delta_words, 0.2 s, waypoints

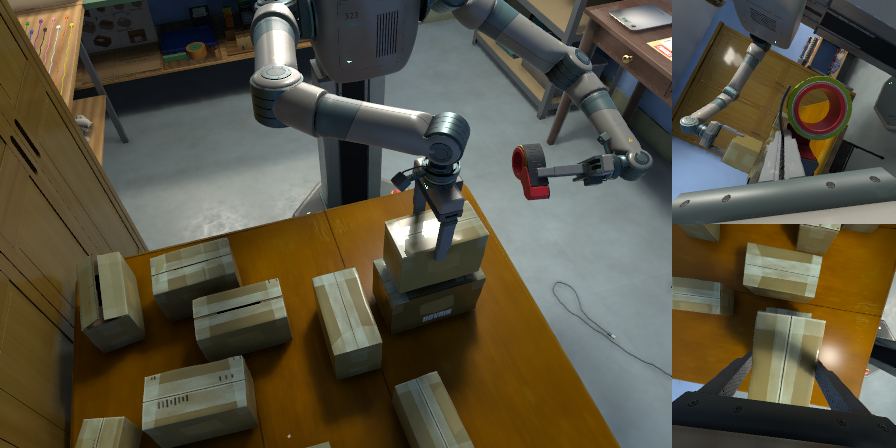R 161 807 639, -1 100 0, -29 0 96, 103. L 513 944 948, -100 0 -8, -4 82 56, 3. Base. Camera 1085, -3 77 64, 100 4 0

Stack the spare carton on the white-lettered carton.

R left 1 down 7 close 3 L right 0 tipaway 0 close 3 B500500500
